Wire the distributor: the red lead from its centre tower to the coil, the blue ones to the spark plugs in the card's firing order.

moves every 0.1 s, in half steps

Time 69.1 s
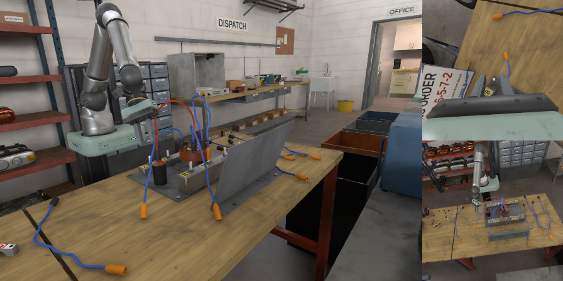C516 R450554437524587457408534518030e404442525

R474578451512498492500e489528399
R476580453511498494500
R478582453509496493500
R479586456510496492500
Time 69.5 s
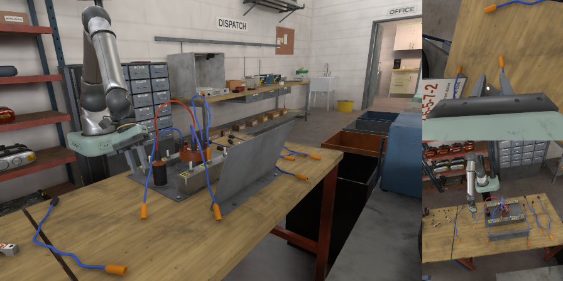C516 R445572427529589464409538519030e401449501

R479588458510498492500
R488590465507498493500
R499588473505498495500
R501560484503498496500
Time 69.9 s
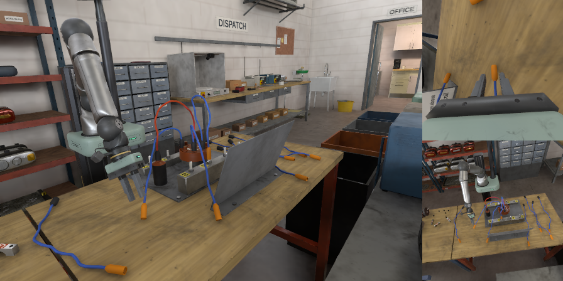C516 R443591420534589470411540520030e392463479

R501524494
hold
hold
R508516501
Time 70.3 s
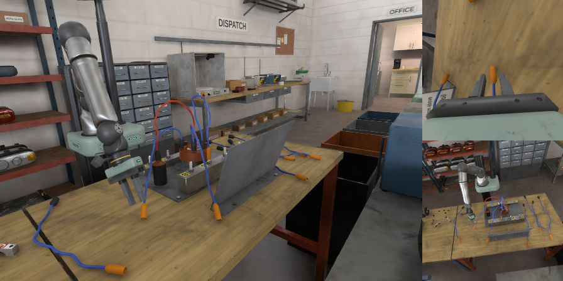C516 R443593419534589470411541519030e390466476

R513532504
R518538503
R516534503
R511520504
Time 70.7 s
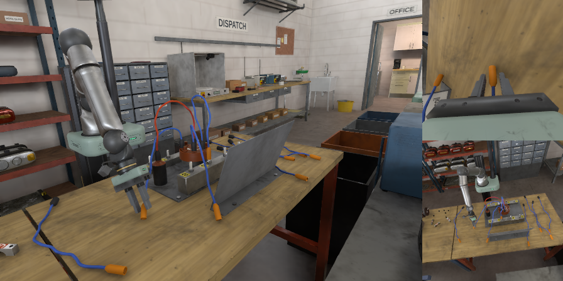C516 R447601420534589470411541519030e392472472

hold
hold
R498500500500500500470
hold
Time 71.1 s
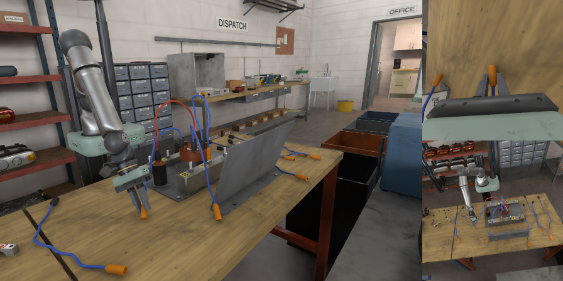C516 R447601420534589470411541519016e392472472

R500500500
hold
hold
hold
R500464502502500500500
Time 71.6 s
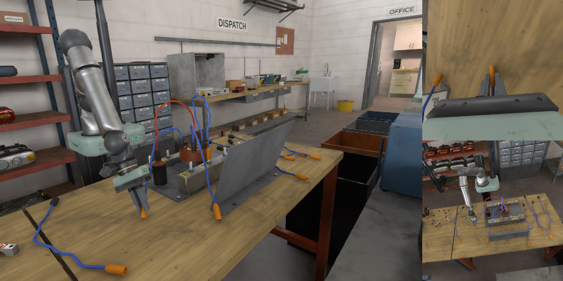C516 R447601420534589470411541519010e392472472

R501426504
R502406513502496500500
R503400519504494503500
R504398525506494503500
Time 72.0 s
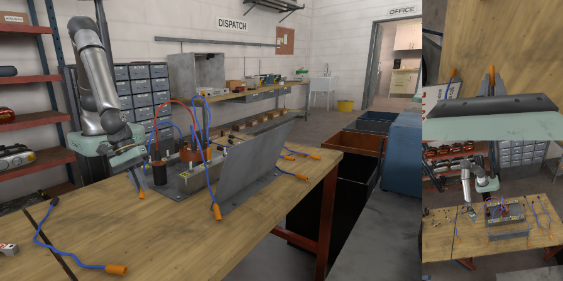C516 R447581422535590472410540518010e396458486

R509398532508492503500
R508402534510490504500
R510402538510490504500
R513404543508490503500
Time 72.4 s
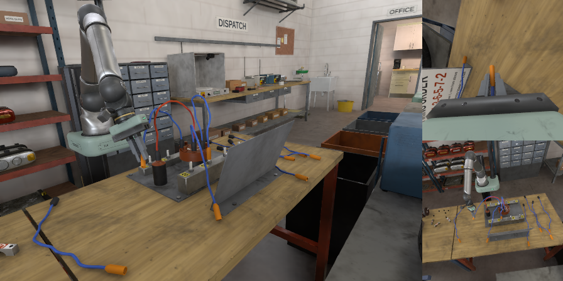C516 R449559430534592480408537514010e397447503

R514406545508490503500
R518408548510488504500
R521408552510488504500
R525412555510488504500
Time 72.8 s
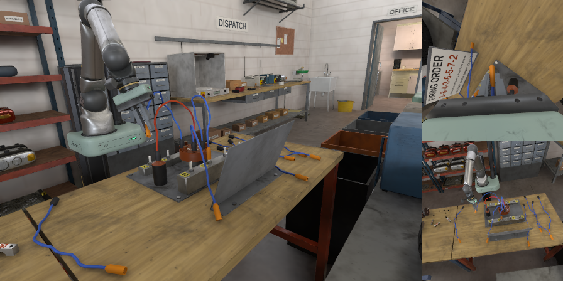C516 R453538441533594489406534508010e392440516

R529414556510488504500
R534420559510490504500
R540424562508492503500
R548430561505492505500
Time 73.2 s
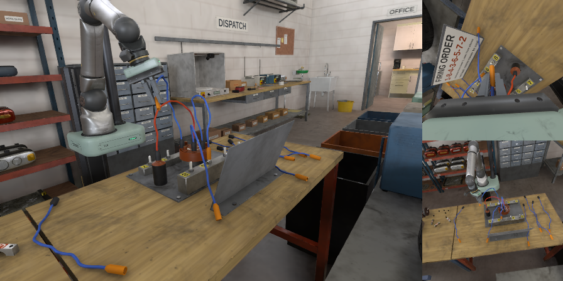C516 R461519455531595497405531503010e389436524

R558438561505494507500
R568450563505496509500
R573460561503498509500
R579472560501500508500
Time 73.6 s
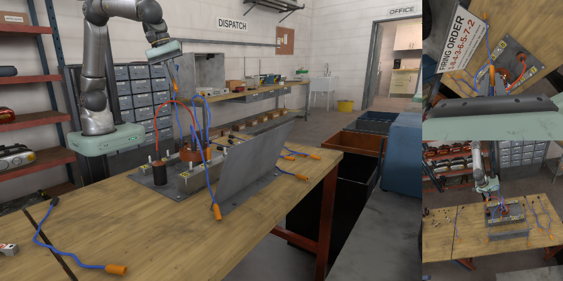C516 R475507469525597501403525501010e393437527

R583484559503500509500
R587496558505500507500
R590506556507502507500
R589514558511500506500
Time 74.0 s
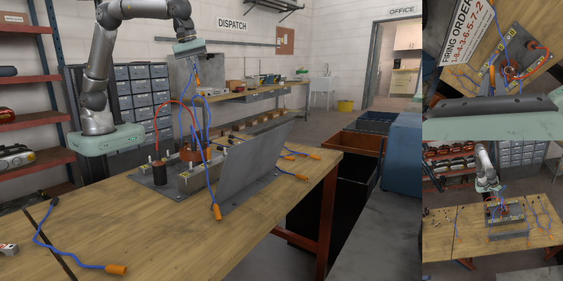C516 R494506482518598504402518502010e406442526

R587522558515498505500
R585530557520496501500
R583536559526494501500
R579546558530496501500
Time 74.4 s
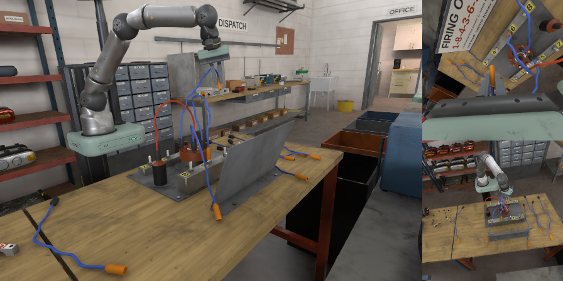C516 R514512495515597519401515502010e423454522

R573556557535496500500
R565564556537498498500
R554574550535502500500
R541584544530504503500
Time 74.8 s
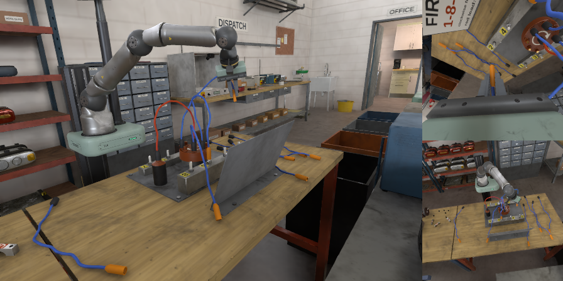C516 R528526507514589544401514504010e436471515

R532592538526508504500
R519596532521512506500
R510600524517512509500
R503602519512512510500
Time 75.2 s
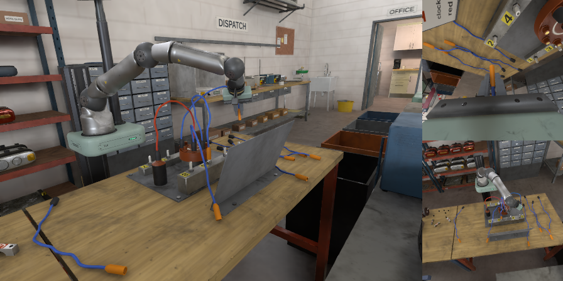C516 R533548515513581557401507513010e442483512

R500602514508514510500
R494586509505510507500
R495566505503506505500
R498536502
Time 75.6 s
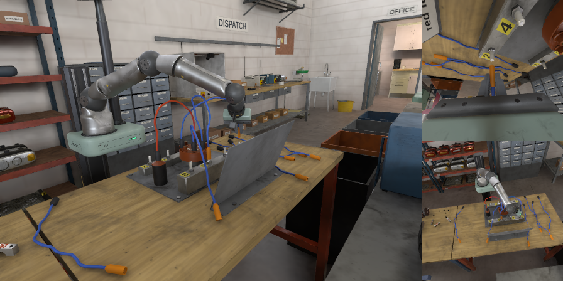C516 R533567517513579560402500521011e445490510

hold
hold
hold
hold
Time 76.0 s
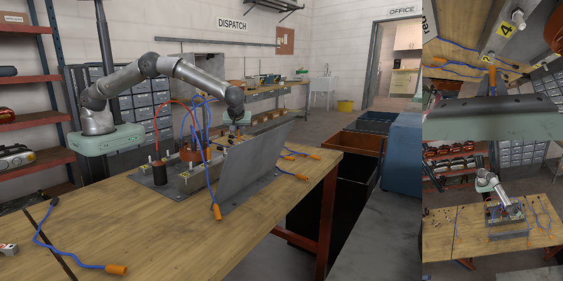C516 R533569517513579560402500521015e445490510

hold
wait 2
R500508500
R500516502500498498500
R500520502
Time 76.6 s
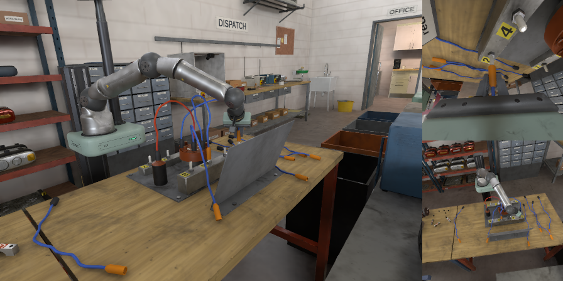C516 R532570517513578561402501521016e445491510

R500520500
R502520500
R502522500
R500530500498500502500
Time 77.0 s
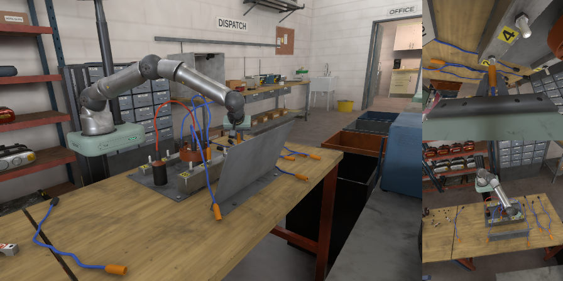C516 R532574517513578561402501520016e446493509

R502534502496500501500
R502536502
R501546504
R501544504
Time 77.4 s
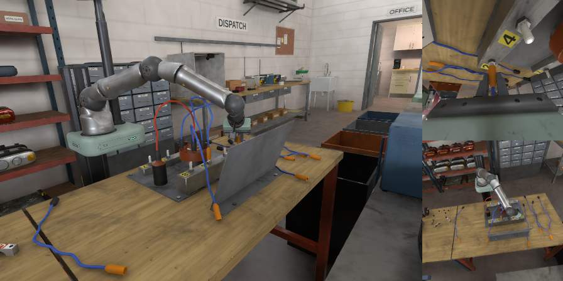C516 R532576517513578561402501520016e447495509

R501538504496502501500
hold
hold
R502518502498500502500
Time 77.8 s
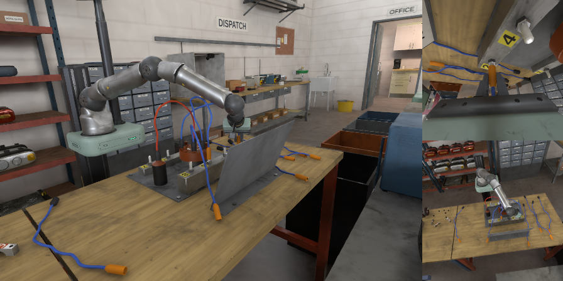C516 R532576517514579560402501520016e447494510

R500502500500500502500
R500498498
hold
R500496500
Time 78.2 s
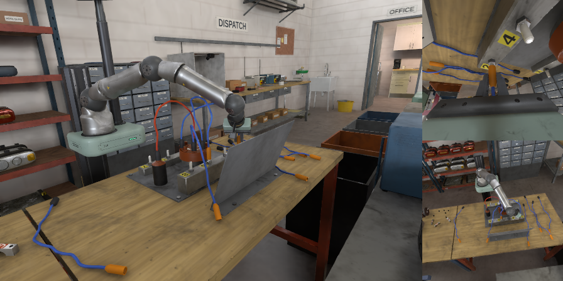C516 R532576517513579560402501520016e446494510

hold
R500496500500500500511
hold
hold
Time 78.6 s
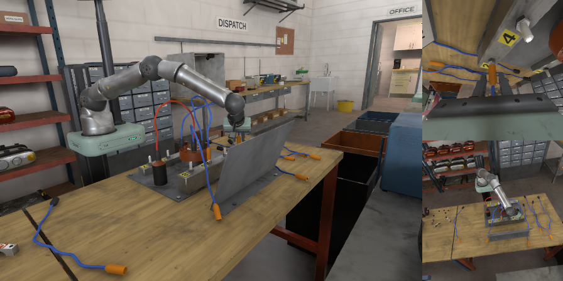C516 R532575517513579560402501520027e446494510

hold
R499498496
R495474481
R494446466500500500508
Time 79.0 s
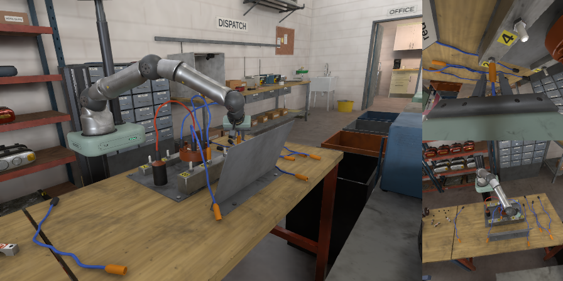C516 R532571514513579560402501520030e446493509

R497422471
R501408484500498498500
R501398494
R500396498500498498500
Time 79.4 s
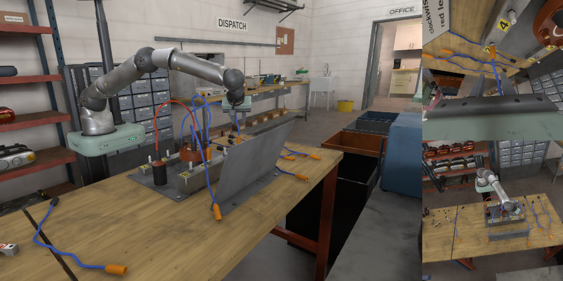C516 R532550511514579560402502519035e442486508

R496398499499498496500
R492398499501498496500
R481398493501496496500
R472404487501496496500
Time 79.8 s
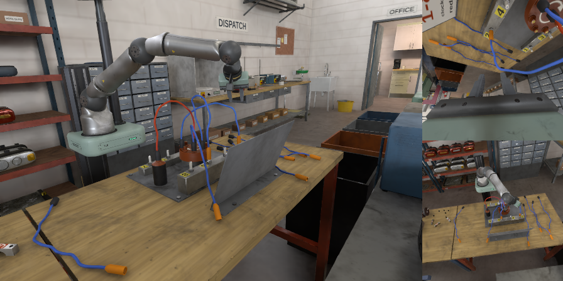C516 R529527510515578560402505517035e438477510

R453414480503496496500
R436428473503494494500
R421446464503494494500
R413464461503494496500
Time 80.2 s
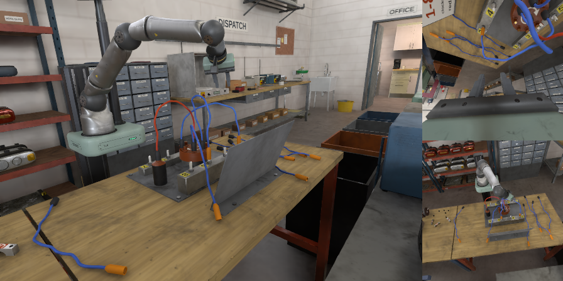C516 R513512503516576563401509514035e426464508

R410480458502494498500
R406492459502494500500e445454501
R403500461500494500500
R403506461500494500500
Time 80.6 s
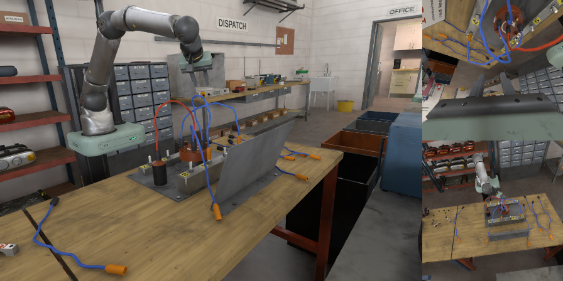C516 R492511494514576564401510509035e413453508

R403514461500494502500
R403518463499494504500
R402520467499494504500
R402522469499496504500
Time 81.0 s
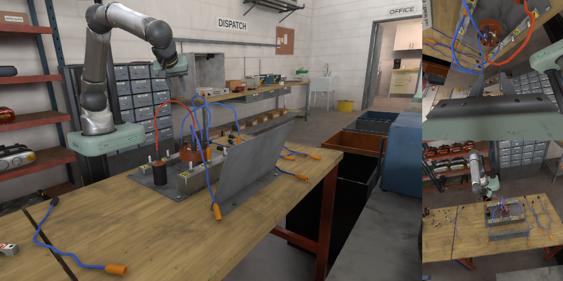C516 R470515486510576564401508506035e402446508

R404528469497496506500
R406532469497494506500
R406534469499494506500
R406538467499494506500
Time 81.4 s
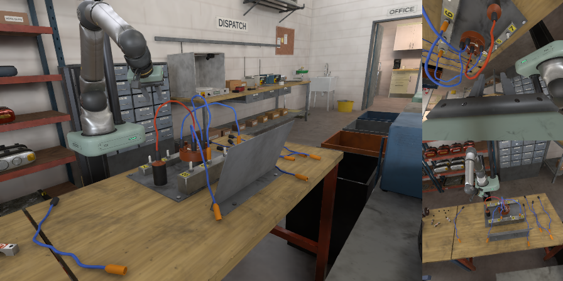C516 R449522479505577563400505502035e394443508

R408542470499492504500
R410544470499494504500
R412546468499494506500
R412550467499492506500
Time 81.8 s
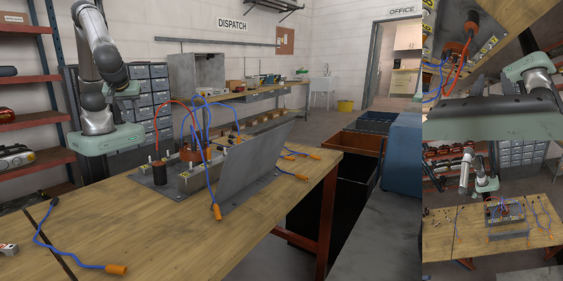C516 R428533472499578563400501497035e390443505

R417554465499492504500
R419556466502494502500
R419558466501494504500
R421558464501492504500
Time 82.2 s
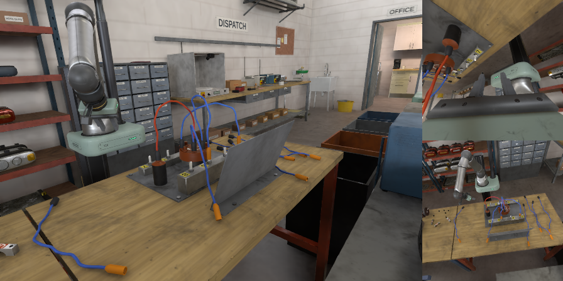C516 R410545464494577564400499492035e388447497

R423560466502492502500
R425564465502492500500
R427564463504492501500
R427564463504492503500
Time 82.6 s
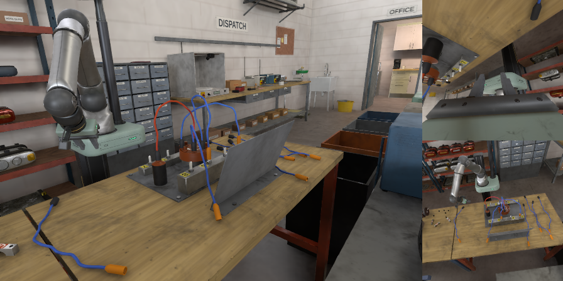C516 R393560456490575565401499486035e387454486

R427566463502492502500
R429568463502492500500
R431570466504492501500
R433570466504492501500
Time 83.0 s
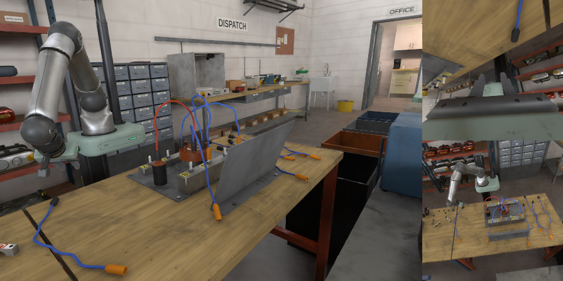C516 R377575448485573567402499479035e384466474

R435572466504494501500
R436576471504494501500
R443576478504494499500
R453570488502494498500
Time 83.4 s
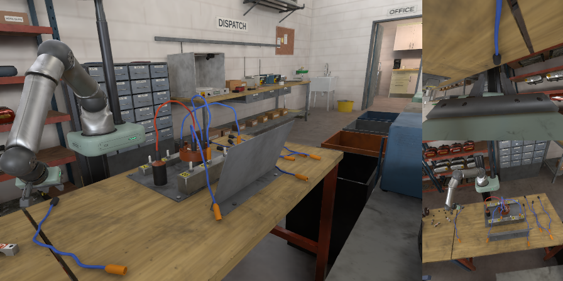C516 R364592443482570569403500475035e379481462

R475544494
R492514499
hold
hold
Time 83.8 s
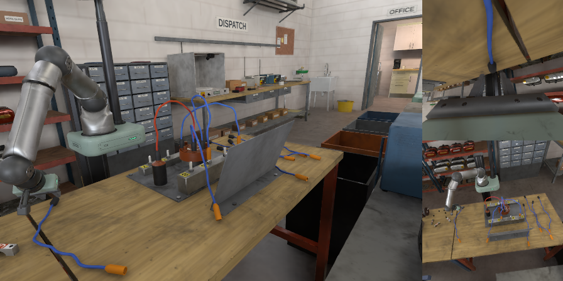C516 R361595442482570569403500474035e378485460

R499514506
R498530514
R497536516
R495534515
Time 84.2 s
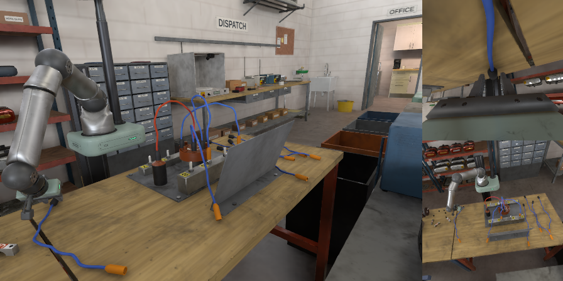C516 R361602445482570569403500474035e378488459

R496520510
R500506502
hold
R500500500498500500465
hold
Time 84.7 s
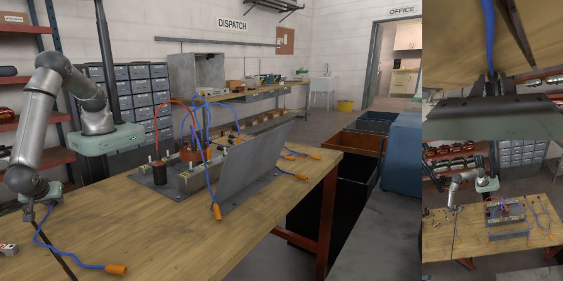C516 R361603446482571568403500474023e378489458

hold
hold
hold
hold
R515474509497494495500
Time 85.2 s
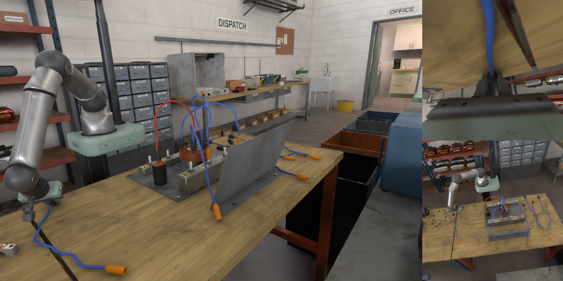C516 R361603446482571568404500474021e378489459

R531452520492488488500
R546454528489484482500
R553468534486480477500
R559480537484478475500
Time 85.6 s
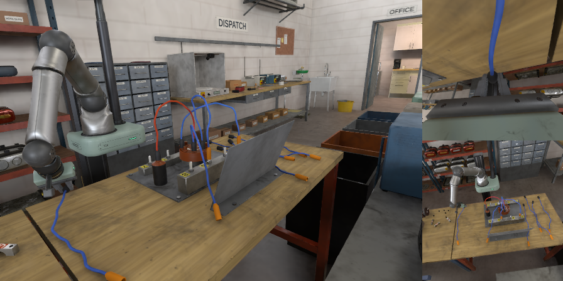C516 R371594453484580558409511460021e380473467

R560484539486478477500
R560488539486478477500
R560490539486478475500
R558490541486478475500
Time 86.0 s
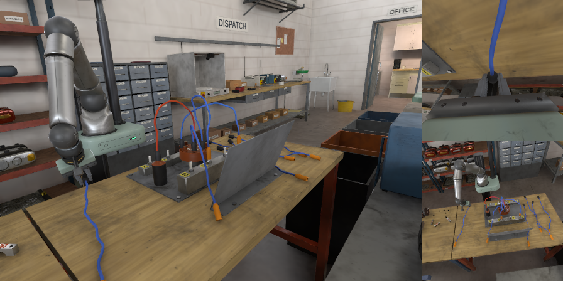C516 R385591461491588546421521443021e380462476

R558490541486478473500
R558488542489480472500
R557488544489480472500
R556488542489480472500
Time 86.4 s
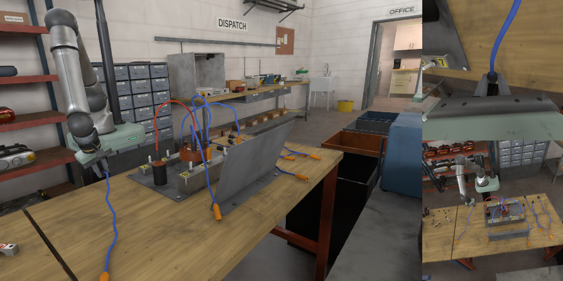C516 R398589471503593536437530429021e378454484

R556486542491480472500
R554486542491480472500
R552486539491480472500
R550484537488478474500
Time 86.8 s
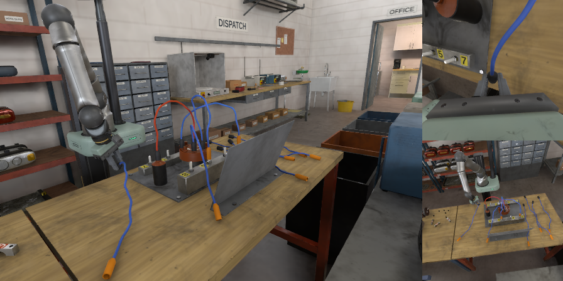C516 R410586480517594531456535417021e373449488

R553482536488478474500
R555482534488478476500
R555480532486476475500
R560480531486476475500
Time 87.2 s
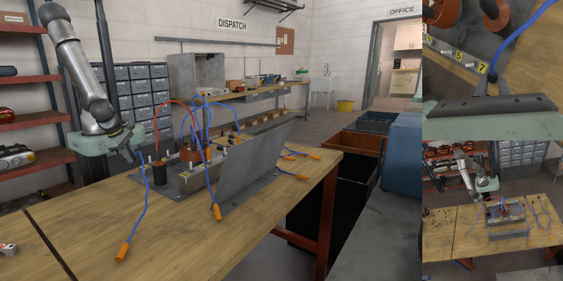C516 R422582488530592525479532408021e368447491

R564478529486476475500
R571478526486478475500
R573476525486478475500
R577474524486478473500
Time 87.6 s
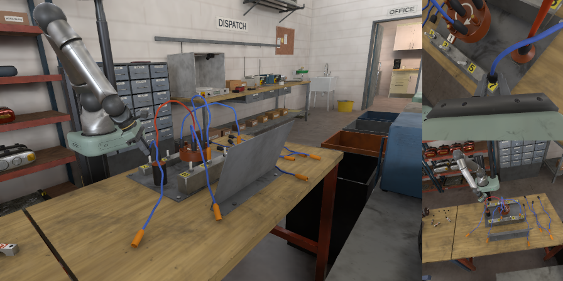C516 R438576494542588522501523403021e365448490

R583474523488480474500
R588474521489480472500
R590474522487480471500
R590474520487482471500
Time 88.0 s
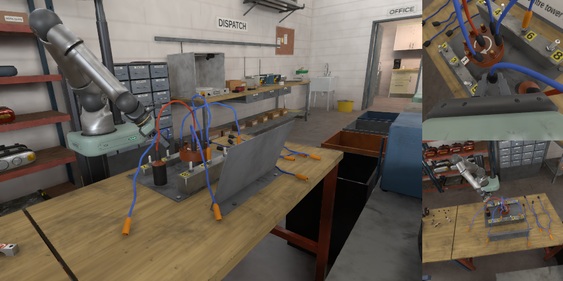C516 R458571499557580521520512403021e365454482

R590478518487484471500
R579492514490486476500
R559504510491490480500
R531506507
